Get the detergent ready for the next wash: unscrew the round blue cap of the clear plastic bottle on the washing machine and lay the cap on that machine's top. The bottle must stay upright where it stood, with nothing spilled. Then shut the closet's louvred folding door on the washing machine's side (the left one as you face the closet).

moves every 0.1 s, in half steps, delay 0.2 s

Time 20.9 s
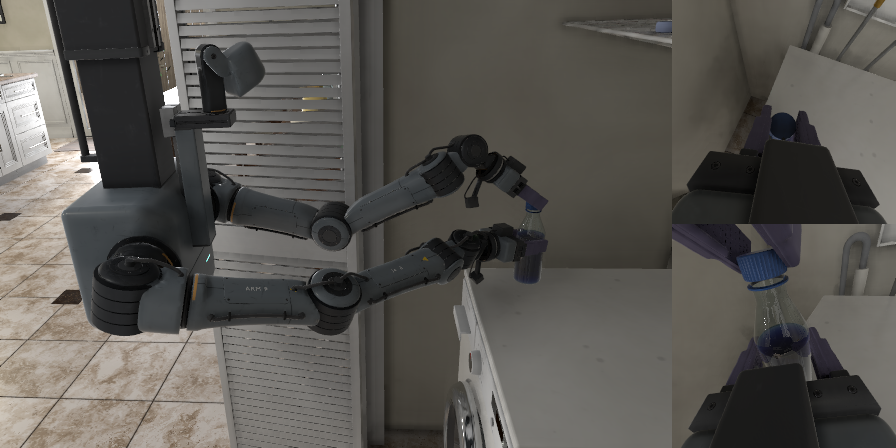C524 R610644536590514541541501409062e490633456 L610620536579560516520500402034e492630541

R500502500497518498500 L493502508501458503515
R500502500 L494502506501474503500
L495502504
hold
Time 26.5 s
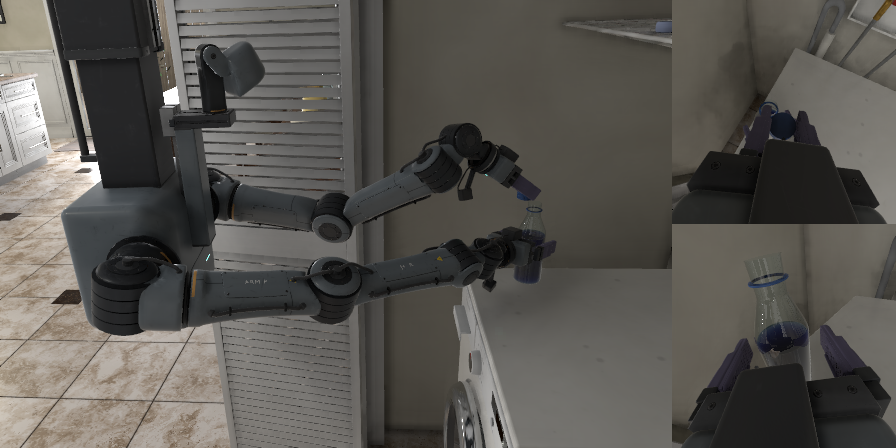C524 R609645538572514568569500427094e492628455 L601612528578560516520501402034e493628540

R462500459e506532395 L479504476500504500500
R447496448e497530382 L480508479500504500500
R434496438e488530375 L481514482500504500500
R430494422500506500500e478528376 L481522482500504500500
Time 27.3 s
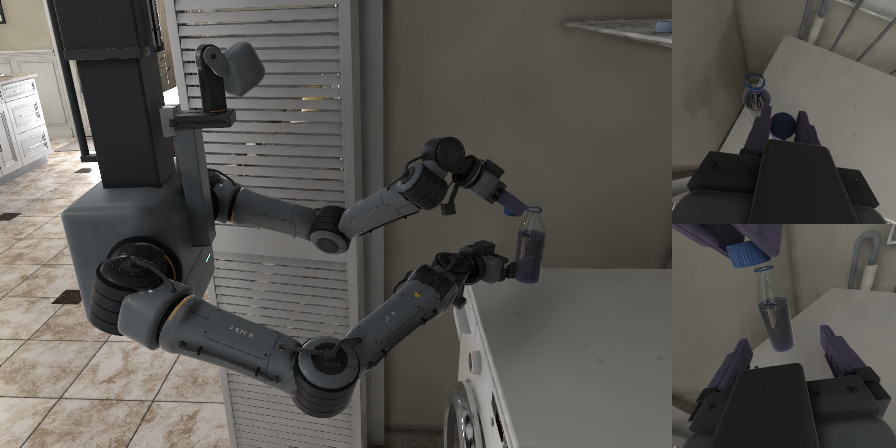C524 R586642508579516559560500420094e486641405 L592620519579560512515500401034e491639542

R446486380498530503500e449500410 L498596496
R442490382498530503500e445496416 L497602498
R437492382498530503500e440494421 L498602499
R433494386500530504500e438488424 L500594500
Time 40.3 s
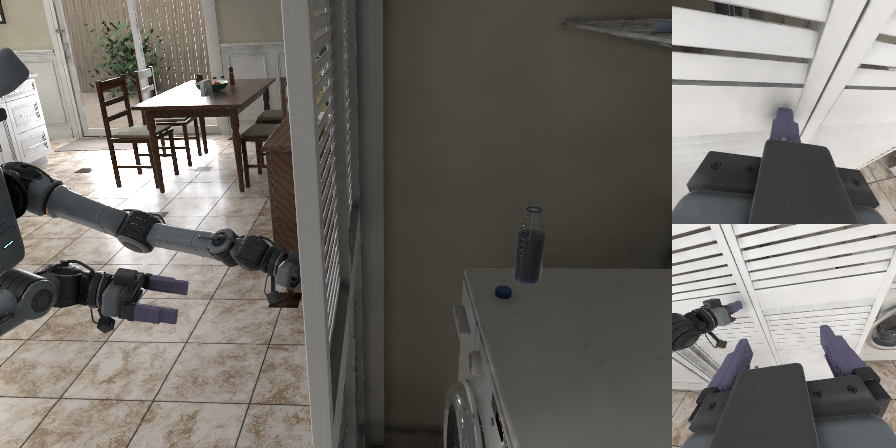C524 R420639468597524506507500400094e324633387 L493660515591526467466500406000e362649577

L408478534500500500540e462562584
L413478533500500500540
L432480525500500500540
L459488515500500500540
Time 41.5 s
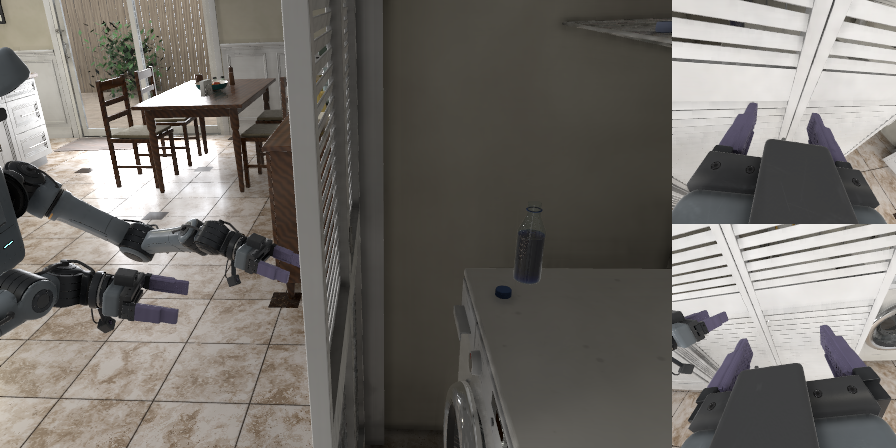C524 R420639468597524506507500400094e324633387 L469653524591526468466500406084e352665597

hold
hold
hold
hold
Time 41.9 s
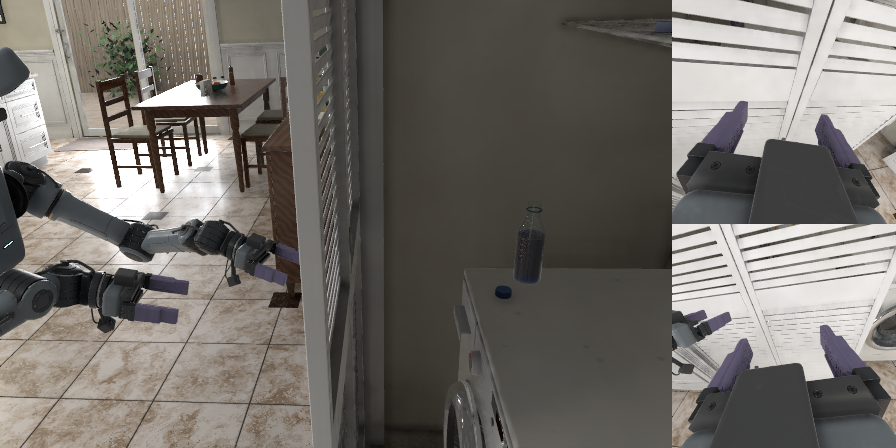C524 R420639468597524506507500400094e324633387 L469653524591526468466500406094e352665597

hold
hold
hold
hold
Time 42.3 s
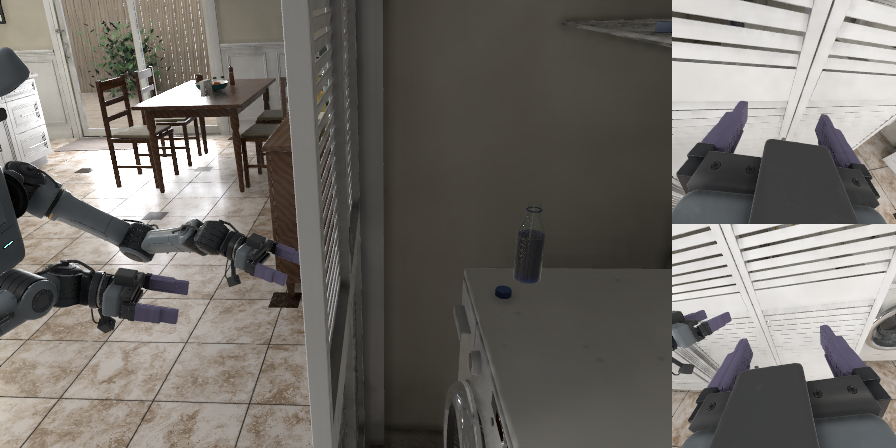C524 R420639468597524506507500400094e324633387 L469653524591526468466500406094e352665597

hold
hold
hold
hold
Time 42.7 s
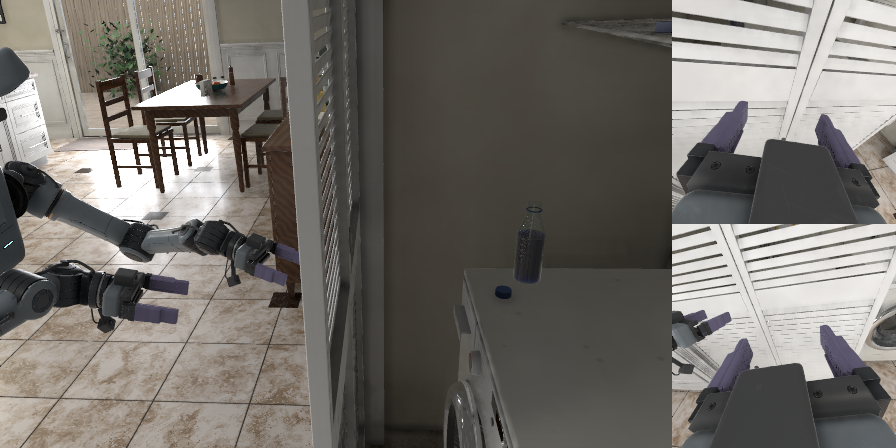C524 R420639468597524506507500400094e324633387 L469653524591526468466500406094e352665597

done
